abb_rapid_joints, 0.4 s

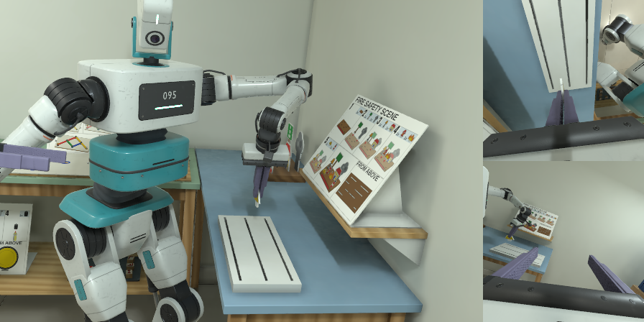R joints -30 33 79 113 -45 91 -63, 276 -421 344, 70 71 -7, 71 -68 21, 128. L joints 102 44 -108 120 -78 93 30, 319 223 133, -23 23 -95, -69 -72 0, 4. Torso joints 327. Base. Camera 1070 -884 639, -57 77 -29, 78 62 9
T_ROB_R: MoveAbsJ [-30.1,33.4,78.9,113.4,-45.4,91.4,-63.3], vmax, fine, tool0;
T_ROB_R: g_MoveTo 128.0;
T_ROB_L: MoveAbsJ [102.0,43.5,-108.5,120.3,-77.9,93.5,30.5], vmax, fine, tool0;
T_ROB_L: g_MoveTo 4.2;
Set_torso [326.5];
Set_base [0.0,0.0,0.0];

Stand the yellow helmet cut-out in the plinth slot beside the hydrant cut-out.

T_ROB_R: MoveAbsJ [-30.1,33.5,78.9,113.4,-45.4,91.3,-63.2], vmax, fine, tool0;
T_ROB_L: MoveAbsJ [104.9,71.2,-109.5,131.4,-87.4,93.6,15.6], vmax, fine, tool0;
T_ROB_L: g_MoveTo 0.0;
